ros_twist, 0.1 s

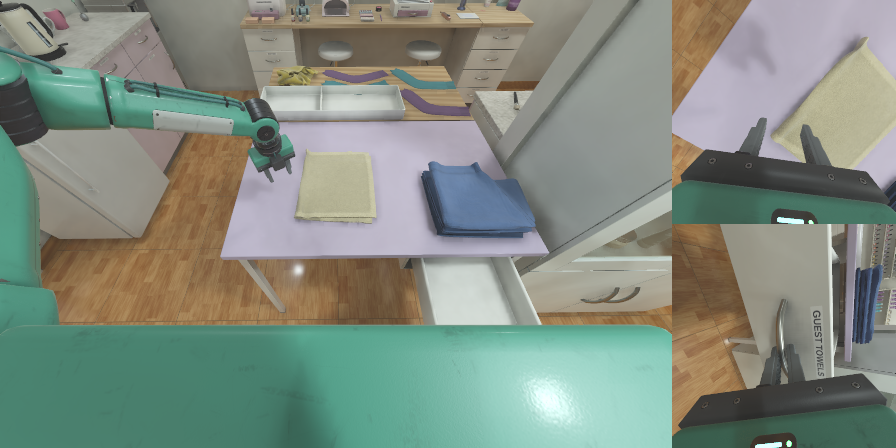R 125 -439 733, 88 0 -48, 48 1 88, 10. L 657 170 969, 20 1 -98, 49 -87 9, 50. Base. Head 0 56. Camera 126 -2 1490, 55 0 -83, 0 -100 0

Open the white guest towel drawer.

right_twist: {linear: {x: -0.031, y: 0.000, z: 0.005}, angular: {x: 0.00, y: 0.00, z: 0.00}}
right_gripper: {position: 0.000}
left_twist: {linear: {x: 0.000, y: 0.000, z: 0.000}, angular: {x: 0.00, y: 0.00, z: 0.00}}
left_gripper: {position: 0.050}
cmd_vel: {linear: {x: 0.000, y: 0.000}, angular: {z: 0.00}}
head: {pan: 0.00, tilt: 0.00}
